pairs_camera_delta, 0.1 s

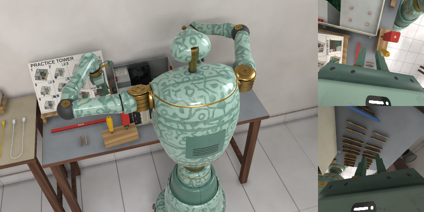R 252 -272 2014, 24 80 55, 67 -55 50, 25. L -273 -84 1748, 30 64 71, 22 68 -70, 28. Base. Camera 2238, -6 -71 -70

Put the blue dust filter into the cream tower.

R: position x=-12 y=-1 z=+12 rotation rx=-0.4 ry=-6.7 rz=-6.8 | L: position x=+0 y=+0 z=+0 rotation rx=-0.1 ry=+0.0 rz=+0.0 | base forward=+0 left=+0 turn_left=+0.0
